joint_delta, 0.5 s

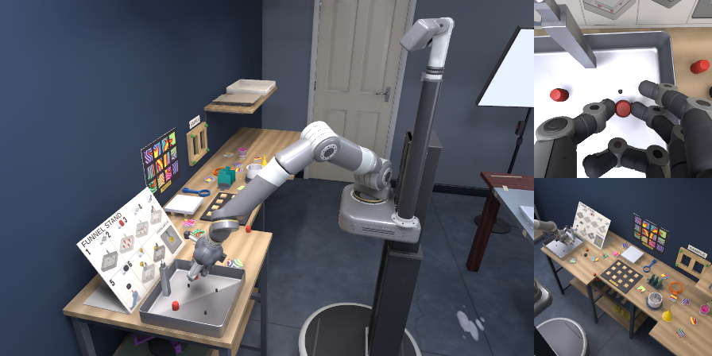R joints -59 54 -26 89 -7 26 135, 648 393 76, 46 -3 -89, -8 -100 0, 18, tips 0 -21 175, 30 29 178, 0 20 177, -30 -25 119. Torso joints 814. Base. Camera 149 1334 951, 22 -88 -43, -97 -25 1

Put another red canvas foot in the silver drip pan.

R492515492490503498512485t500513495i500500501m500484494r500500501 B500500500
